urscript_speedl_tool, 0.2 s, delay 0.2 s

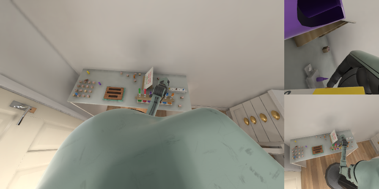R 219 733 463, 57 81 12, -7 -10 99, 0, tips 19 42 148, 22 68 150, 8 53 81, -13 49 72. Base. Head -33 62. Camera 775, 0 88 47, 100 0 0

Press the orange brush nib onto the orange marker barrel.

speedl(in_tool([-0.126, -0.054, -0.154, 0.22, -0.04, 0.32]), a=5)
rq_move(254)
set_thumb([0.000, 0.000, 0.000])
set_index([0.000, 0.000, 0.000])
set_middle([0.000, 0.000, 0.000])
set_ring([0.000, 0.000, 0.000])
set_base([0.000, 0.000, 0.00])
set_head([0.00, 0.00])
